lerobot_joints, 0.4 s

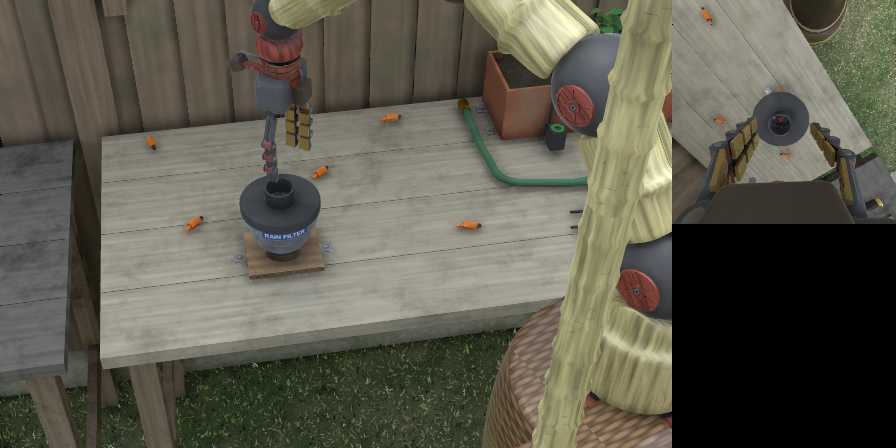R joints -13 35 26 69 0 50 158, 710 160 251, 1 0 -100, -58 81 -1, 84. Torso joints 420. Camera -471 724 1316, 64 -36 -68, -49 -87 -1
{"j1.pos": -13.3, "j2.pos": 34.7, "j3.pos": 25.6, "j4.pos": 68.6, "j5.pos": -0.2, "j6.pos": 50.5, "j7.pos": 157.9, "grip.pos": 64, "t1.pos": 420.3}

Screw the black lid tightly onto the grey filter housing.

{"j1.pos": -13.3, "j2.pos": 33.8, "j3.pos": 25.6, "j4.pos": 69.2, "j5.pos": -0.2, "j6.pos": 51.2, "j7.pos": 157.9, "grip.pos": 64, "t1.pos": 420.2}
